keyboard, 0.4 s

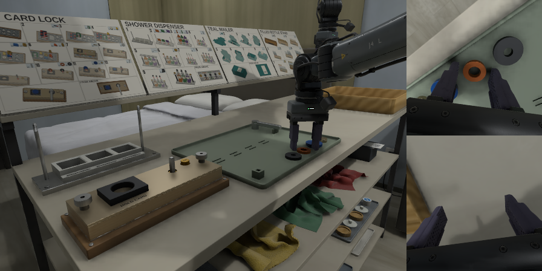R 494 49 1113, 0 100 0, -73 0 -69, 94. L 272 247 689, 0 100 0, -100 0 3, 49. Base. Camera 271, -1 29 96, 100 3 0

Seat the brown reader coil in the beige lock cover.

L> f3 x22
